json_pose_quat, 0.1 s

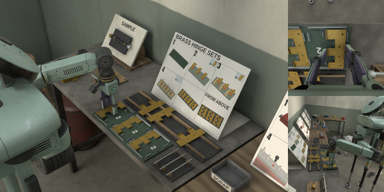R 595 227 33, 0 0 -100, 2 100 0, 51. Camera -57 -908 1025, 48 65 -59, 78 -62 -5
{"arm": {"position": [0.595, 0.227, 0.033], "rotation": [0.001, 0.010, 1.000, 0.001], "gripper": 0.051}}

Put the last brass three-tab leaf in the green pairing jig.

{"arm": {"position": [0.595, 0.227, 0.029], "gripper": 0.042}}
